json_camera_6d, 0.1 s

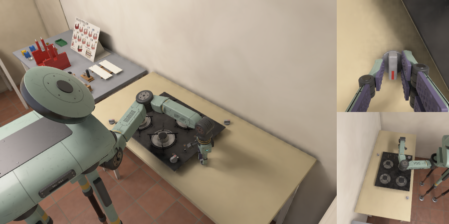R 186 247 1391, 8 74 67, -20 -64 74, 25. Base. Camera 1972, -8 -74 -66
{"arm": {"position": [0.186, 0.247, 1.391], "rotation": [-0.976, 0.191, -0.101, -0.203, -0.643, 0.738], "gripper": 0.025}, "base": [0.000, 0.000, 0.000]}

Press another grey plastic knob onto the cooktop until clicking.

{"arm": {"position": [0.186, 0.249, 1.392], "rotation": [-0.976, 0.192, -0.100, -0.202, -0.643, 0.739], "gripper": 0.025}, "base": [0.000, 0.000, 0.000]}
